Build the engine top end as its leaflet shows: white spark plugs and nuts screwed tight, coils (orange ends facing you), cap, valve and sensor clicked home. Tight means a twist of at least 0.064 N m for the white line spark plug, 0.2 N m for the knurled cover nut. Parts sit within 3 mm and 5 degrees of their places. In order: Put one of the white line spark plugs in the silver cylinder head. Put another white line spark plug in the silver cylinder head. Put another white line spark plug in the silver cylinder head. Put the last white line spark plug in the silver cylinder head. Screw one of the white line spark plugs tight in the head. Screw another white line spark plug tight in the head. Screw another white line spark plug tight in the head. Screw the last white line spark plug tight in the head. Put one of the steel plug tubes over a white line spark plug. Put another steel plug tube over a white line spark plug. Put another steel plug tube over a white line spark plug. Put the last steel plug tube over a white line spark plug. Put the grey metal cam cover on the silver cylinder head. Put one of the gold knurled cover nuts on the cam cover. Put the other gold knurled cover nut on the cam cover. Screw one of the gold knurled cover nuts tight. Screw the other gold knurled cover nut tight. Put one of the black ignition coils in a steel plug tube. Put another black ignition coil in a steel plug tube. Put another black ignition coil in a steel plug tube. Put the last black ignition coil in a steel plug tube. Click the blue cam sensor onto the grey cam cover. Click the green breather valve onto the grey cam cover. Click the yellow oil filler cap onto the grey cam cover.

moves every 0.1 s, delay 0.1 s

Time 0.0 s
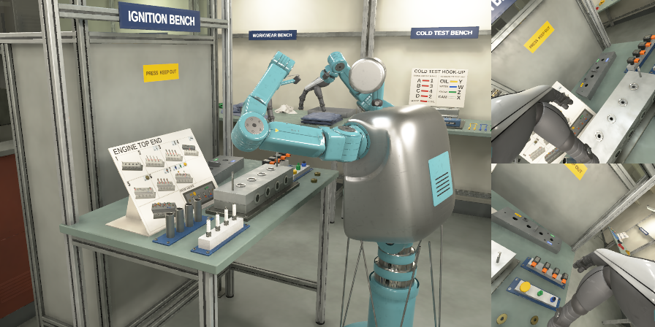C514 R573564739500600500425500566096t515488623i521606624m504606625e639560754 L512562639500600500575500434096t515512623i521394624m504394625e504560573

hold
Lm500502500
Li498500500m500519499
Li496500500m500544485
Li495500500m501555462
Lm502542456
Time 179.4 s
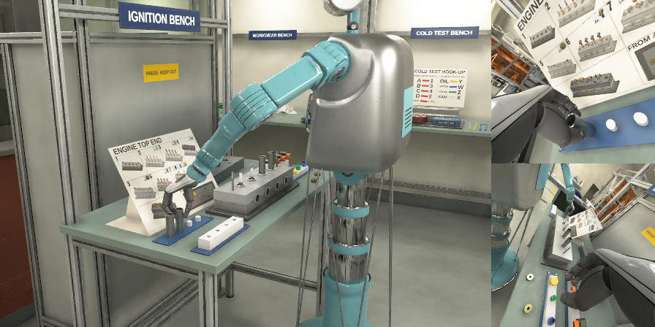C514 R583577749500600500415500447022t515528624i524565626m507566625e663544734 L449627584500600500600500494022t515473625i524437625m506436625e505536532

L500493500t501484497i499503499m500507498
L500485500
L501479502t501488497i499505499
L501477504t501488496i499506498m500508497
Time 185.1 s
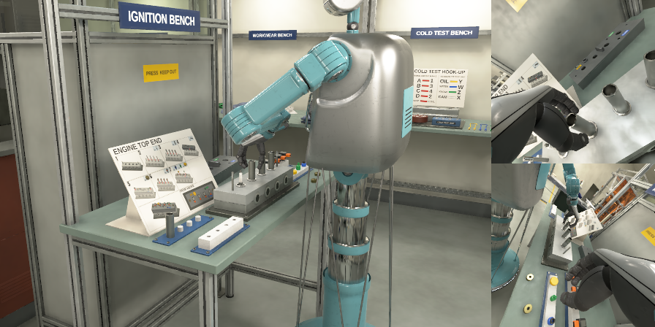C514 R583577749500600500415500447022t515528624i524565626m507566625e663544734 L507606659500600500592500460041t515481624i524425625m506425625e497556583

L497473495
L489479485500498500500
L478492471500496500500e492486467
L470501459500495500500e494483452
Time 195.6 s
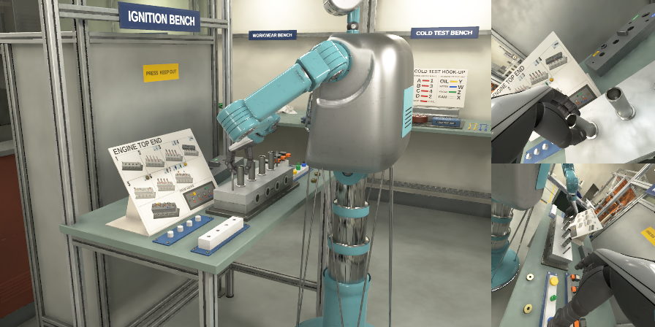C514 R583577749500600500415500447072t515488623i515606624m506544575e663544734 L496607640501600501595499468026t515475625i524433625m505434625e496550563

hold
hold
hold
L500499500
L500491500
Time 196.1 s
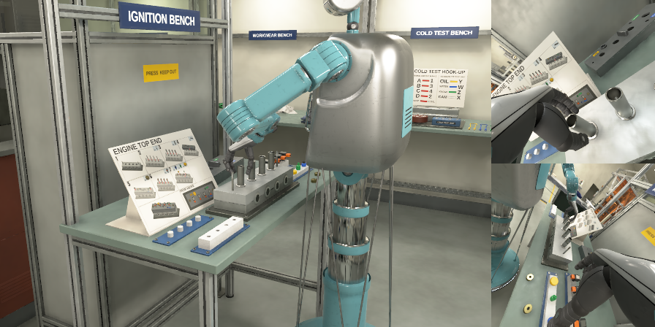C514 R583577749500600500415500447072t515488623i515606624m506544575e663544734 L496607640501600501595499468041t515481625i524425625m506425625e496550563

L500481500
L500473500
L500470500
L500472500
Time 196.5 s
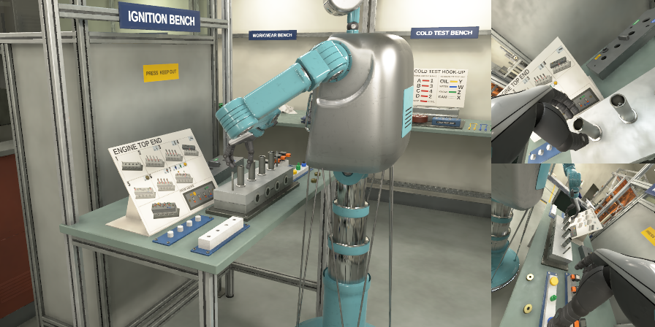C514 R583577749500600500415500447072t515488623i515606624m506544575e663544734 L496600640501600501595499469041t515481625i524425625m506425625e494547563

L500478500e494490503
L500488500e495492503
L500496500e498497501
hold
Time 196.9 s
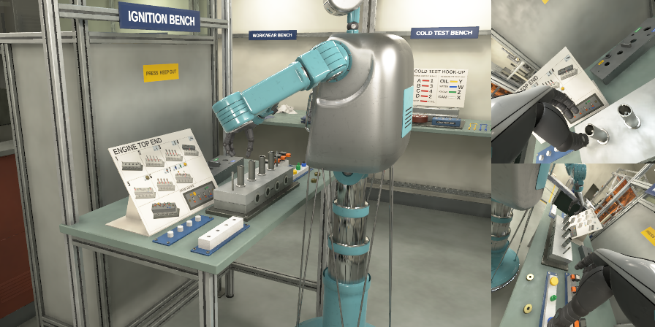C514 R583577749500600500415500447072t515488623i515606624m506544575e663544734 L496590640501600501595499468041t515481625i524425625m506425625e492544563

hold
B500501500
B505508500
B514520500
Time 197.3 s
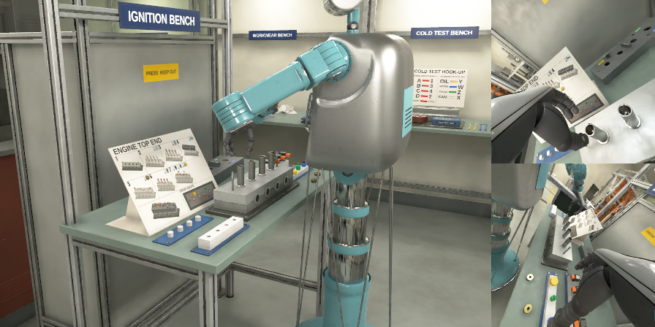C514 R582577749500600500415500447072t515488623i515606624m506544575e663544734 L496590640501600501595499468041t515481625i524425625m506425625e492544563

B521531500
B523536499
B521532499
B514521500
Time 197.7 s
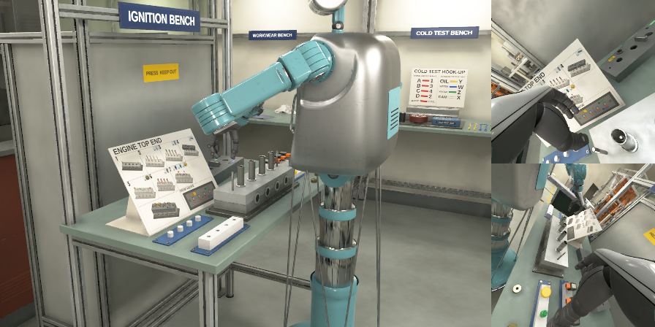C514 R567577741500600500415500448072t515488623i515606624m506544575e651544727 L481591632501600501595499468041t515481625i524425625m506425625e479544557

hold
hold
hold
hold
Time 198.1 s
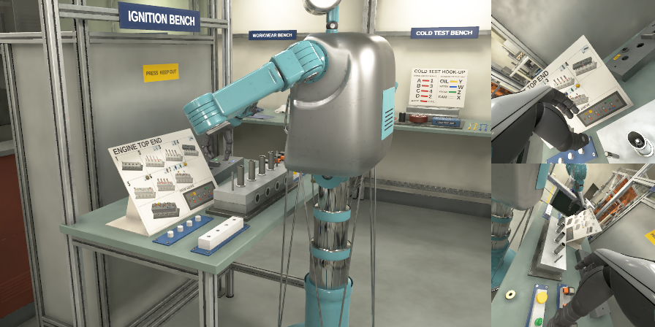C514 R565577739500600500415500448072t515488623i515606624m506544575e645543724 L478590630501600501595499468041t515481625i524425625m506425625e473544554

hold
hold
hold
hold
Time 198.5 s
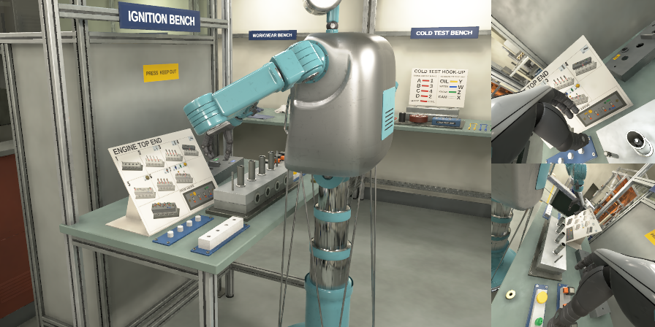C514 R565577739500600500415500448072t515488623i515606624m506544575e645544724 L478590630501600501595499468041t515481625i524425625m506425625e474544554

hold
R484505500500504500500t500505501i500499500 L490497490500507500500
R467510501500509500500t500511502i500494502 L480495480500513500500
R454512502500512500500t500516501i500489501 L474493473500517500500
